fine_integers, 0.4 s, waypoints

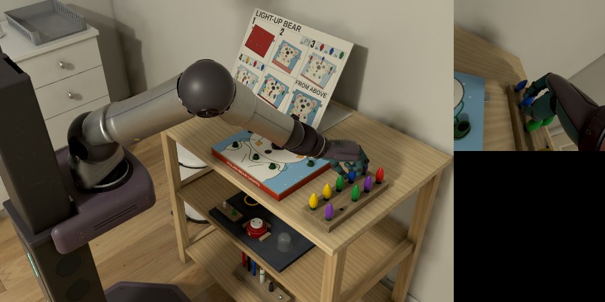R 597 -313 56, 28 -20 -94, 81 -48 34, 15, tips 15 30 125, 24 59 127, 6 61 126, -10 40 66, -22 39 59. Base. Camera -244 -885 876, 48 64 -60, 77 -63 -5
59734,-31276,5638,24469,13901,2016,1512,1520,2996,12523,2400,5909,12663,598,6106,12580,-978,4014,6597,-2153,3935,5910,0,0,0

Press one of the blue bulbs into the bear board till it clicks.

59707,-31178,8082,24481,13905,2010,12,1807,5601,11475,2187,4576,12102,546,5043,12035,-978,4014,6297,-2053,3935,5610,1,-11,0
